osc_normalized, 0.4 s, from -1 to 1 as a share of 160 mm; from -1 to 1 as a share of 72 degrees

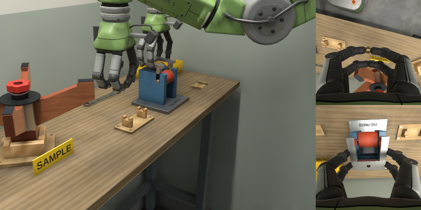R 506 -13 145, 0 0 -100, 2 100 0, 81, tips 19 -49 146, 18 48 147, -18 48 146, -18 -48 146. L 390 353 181, 0 0 -100, -18 98 0, 8, tips 18 11 130, 18 -13 130, -18 -6 130, -18 6 129. Base. Camera -32 922 447, 45 -80 -39, -87 -50 3

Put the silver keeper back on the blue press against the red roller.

[0.000, 0.003, -0.085, 0.000, 0.000, 0.000, -0.05, 0.000, 0.000, 0.000, 0.000, 0.000, 0.000, 0.000, 0.000, 0.000, 0.000, 0.000, 0.000, 0.000, 0.000, 0.000, 0.000, 0.000, 0.000, 1.00, 0.000, 0.000, 0.000, 0.000, 0.000, 0.000, 0.000, 0.000, 0.000, 0.000, 0.000, 0.000, 0.000, 0.000, 0.000]
